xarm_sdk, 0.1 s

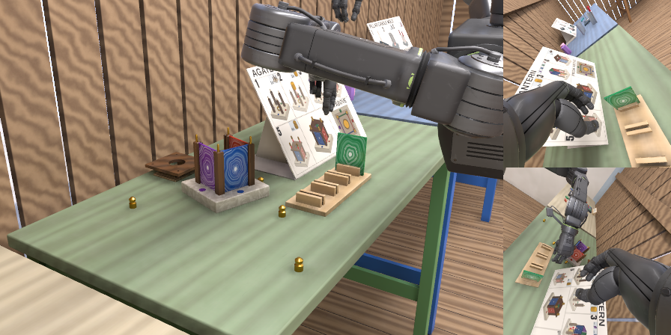R 422 -319 383, 0 0 -100, 45 89 0, 21, tips 12 23 104, 20 56 105, 6 56 105, -8 33 55, -18 33 50. L 413 -160 188, 0 2 -100, -22 98 2, 19, tips 13 -23 104, 20 -55 105, 5 -55 105, -9 -34 55, -18 -33 50. Base. Camera 30 973 502, 43 -83 -36, -89 -46 -1
right.set_servo_cartesian([422.3, -319.4, 383.0, -180.0, 0.0, 153.1])
right.set_gripper_position(218)
right.move_thumb(12.4, 22.6, 104.4)
right.move_index(20.1, 55.7, 105.5)
right.move_middle(5.8, 56.1, 105.2)
right.move_ring(-8.0, 33.3, 55.2)
right.move_little(-18.1, 32.9, 50.4)
left.set_servo_cartesian([413.4, -159.8, 188.3, 178.9, 0.4, -167.6])
left.set_gripper_position(202)
left.move_thumb(13.1, -23.5, 104.1)
left.move_index(20.0, -55.2, 105.1)
left.move_middle(4.9, -55.3, 105.1)
left.move_ring(-8.5, -34.1, 55.4)
left.move_little(-18.2, -33.0, 50.1)
base.move(0.0, 0.0, 0.0)

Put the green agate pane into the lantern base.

right.set_servo_cartesian([422.3, -319.2, 383.0, -180.0, 0.0, 153.1])
right.set_gripper_position(219)
right.move_thumb(12.2, 22.5, 104.4)
right.move_ring(-8.1, 33.3, 55.3)
right.move_little(-17.9, 32.8, 50.9)
left.set_servo_cartesian([387.7, -191.7, 182.6, 178.8, 0.3, -178.6])
left.set_gripper_position(207)
left.move_thumb(13.0, -23.5, 104.1)
left.move_index(20.0, -55.1, 105.2)
left.move_middle(4.9, -55.8, 105.2)
left.move_ring(-8.6, -34.2, 54.9)
left.move_little(-18.0, -33.0, 50.2)
